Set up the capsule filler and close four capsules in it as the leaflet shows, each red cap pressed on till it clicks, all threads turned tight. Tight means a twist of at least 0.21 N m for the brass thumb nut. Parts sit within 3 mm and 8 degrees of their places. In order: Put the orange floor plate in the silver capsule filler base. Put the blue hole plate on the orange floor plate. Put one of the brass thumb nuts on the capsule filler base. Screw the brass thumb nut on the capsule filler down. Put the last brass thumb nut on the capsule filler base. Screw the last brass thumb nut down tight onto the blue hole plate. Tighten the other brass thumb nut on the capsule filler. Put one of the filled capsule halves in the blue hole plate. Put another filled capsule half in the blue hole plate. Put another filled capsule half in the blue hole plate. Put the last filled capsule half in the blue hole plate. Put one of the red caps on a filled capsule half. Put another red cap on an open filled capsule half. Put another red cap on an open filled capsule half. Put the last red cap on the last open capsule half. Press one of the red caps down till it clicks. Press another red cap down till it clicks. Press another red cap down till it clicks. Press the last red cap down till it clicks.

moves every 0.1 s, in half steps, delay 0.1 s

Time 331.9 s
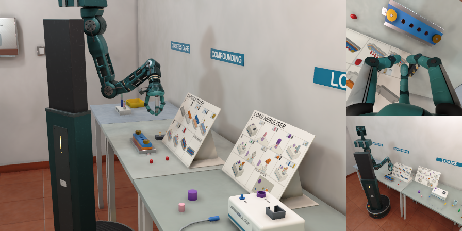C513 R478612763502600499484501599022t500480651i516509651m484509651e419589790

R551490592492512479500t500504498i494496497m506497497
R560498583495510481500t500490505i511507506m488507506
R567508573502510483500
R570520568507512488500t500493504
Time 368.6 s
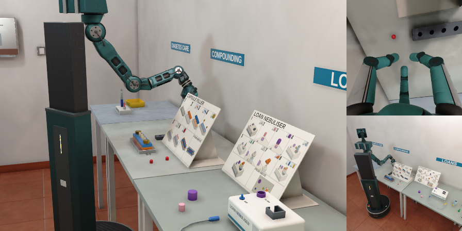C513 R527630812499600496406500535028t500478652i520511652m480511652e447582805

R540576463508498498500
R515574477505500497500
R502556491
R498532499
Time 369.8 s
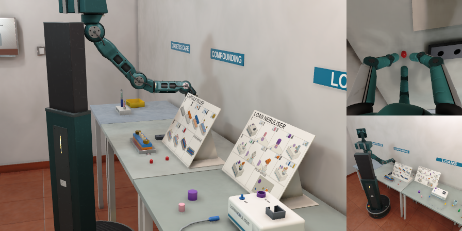C513 R532651807500600500406500534028t500478652i520511652m480511652e452578802

R501532498
R499524498
R498512501
hold
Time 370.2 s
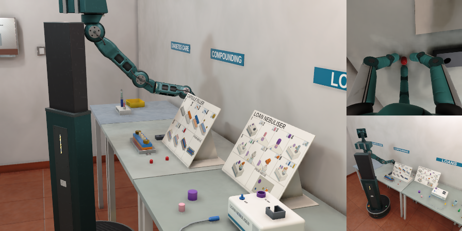C513 R532656806500600500406500534028t500478652i520511652m480511652e454577802

R501500502
hold
hold
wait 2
Rt500504500i496498500m504498500
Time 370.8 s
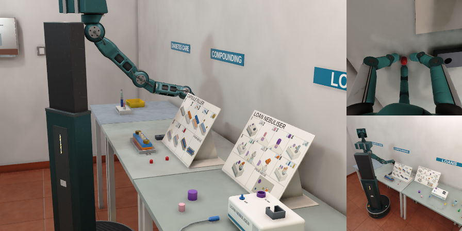C513 R532656807500600500406500534028t500478652i520511652m480511652e454577802

Rm508495500
Rt500504500i496498500m505497500
Rt500504500i496498500m504498500
Rt500504500i496498500m502499500
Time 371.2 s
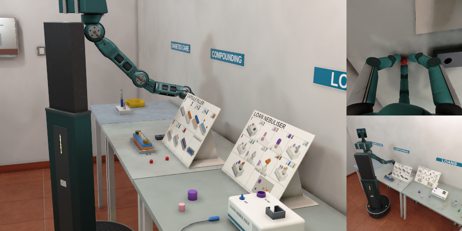C513 R532656807500600500406500534017t500483652i515509652m486508652e454577802

Rt500504500i496498500
Rt500502499i496498498m504498498
Rt500505498i493496496m508495496
Rt500507496i490494494m511494494
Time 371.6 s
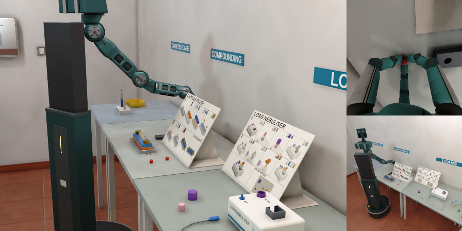C513 R532656807500600500406500534012t500485652i513507652m488507652e454577802

hold
R499490498m509495495
R499474498
R498448501
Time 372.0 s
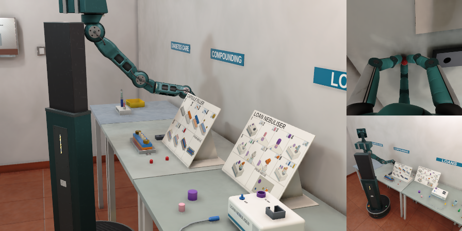C513 R532653806500600500406500534011t500486651i512507652m489507651e453578802

R498420501
R489412511498500501500
R466430530492502500500
R444450546487506499500
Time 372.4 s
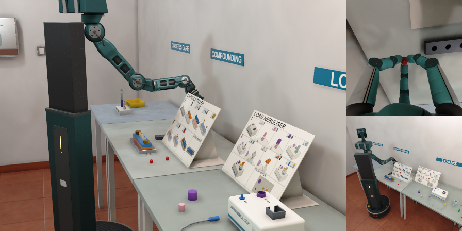C513 R529637809501600498406501534011t500486651i512507652m489507651e448582803

R424460549484510496500
R411464540486514495500
R406466521491520496500
R408472489498524499500
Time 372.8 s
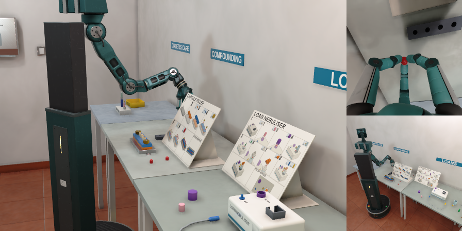C513 R511628817504599488410508543011t500486651i512507652m489507651e434589807

R416482456504526499500
R424492433506524498500
R427502422507520494500
R427506422506514490500
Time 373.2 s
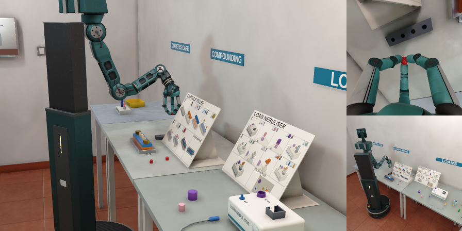C513 R494626805505600492419509558011t500486651i512507652m489507651e419596800

R425504427501508487500
R423504429499506490500
R423506429499508496500
R427510426501508504500
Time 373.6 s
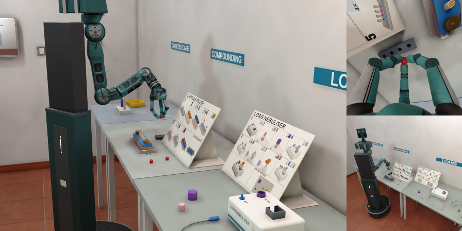C513 R478627789512599493424514563011t500486651i512507652m489507651e399599793

R429514428502506508500
R428518430505508511500
R424522433508508514500
R434522445507508512500
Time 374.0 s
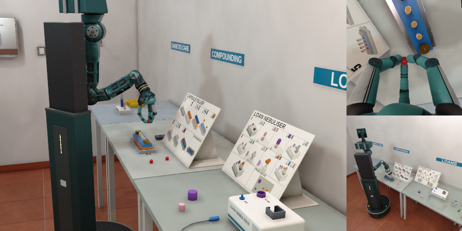C513 R462631774504600497426505568011t500486651i512507652m489507651e386599794

R455522464506506509500
R476516481
R490508494
hold
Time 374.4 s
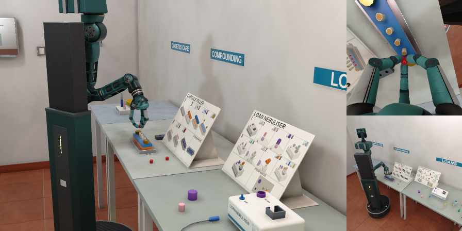C513 R455634769500600500428500570011t500486651i512507652m489507651e382598796

hold
hold
R501508498
R501516496
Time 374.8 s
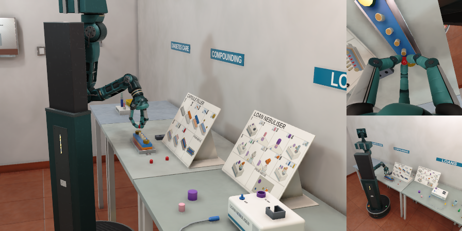C513 R455635769500600500428501569011t500486651i512507652m489507651e382598796

R501520496
R501520496
R499522496
R499520498
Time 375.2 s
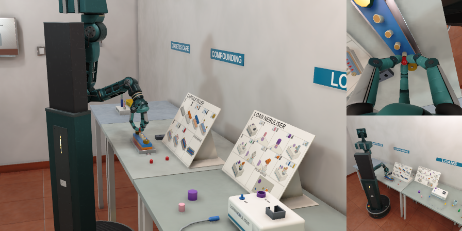C513 R455640768500600500428500570011t500486651i512507652m489507651e381598797

R500516500
R500512500
hold
Ri492494495m509494495
